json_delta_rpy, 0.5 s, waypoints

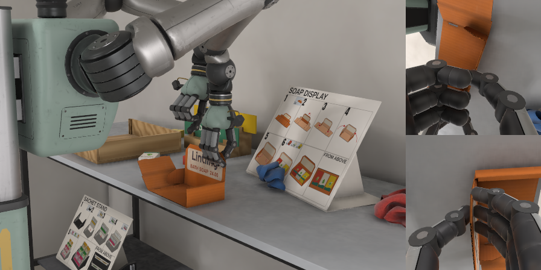R 479 -51 103, -1 0 -100, -100 3 1, 0, tips 0 -8 145, 23 6 146, 0 6 147, -23 5 146. L 496 97 165, -27 -3 -96, 95 14 -27, 0, tips 0 0 145, 23 -11 108, 0 -11 108, -23 -11 108. Base. Camera -469 -1183 453, 61 77 -19, 79 -62 0

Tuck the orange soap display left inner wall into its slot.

{"right": {"position": {"x": -1.1, "y": 0.7, "z": 0.3}, "rotation": {"roll": 0.0, "pitch": -0.2, "yaw": -0.1}, "thumb": {"thumb_x": 0.0, "thumb_y": 30.7, "thumb_z": -20.6}, "index": {"index_x": 0.0, "index_y": -14.8, "index_z": -7.5}, "middle": {"middle_x": 0.0, "middle_y": -18.6, "middle_z": -9.3}, "ring": {"ring_x": 0.0, "ring_y": -15.2, "ring_z": -7.2}}, "left": {"position": {"x": -1.3, "y": 2.4, "z": 0.3}, "rotation": {"roll": -0.1, "pitch": 0.0, "yaw": 0.0}, "thumb": {"thumb_x": 0.0, "thumb_y": 4.0, "thumb_z": 2.0}, "index": {"index_x": 0.0, "index_y": -1.0, "index_z": 4.0}, "middle": {"middle_x": 0.0, "middle_y": -1.0, "middle_z": 4.0}, "ring": {"ring_x": 0.0, "ring_y": -1.0, "ring_z": 4.0}}}
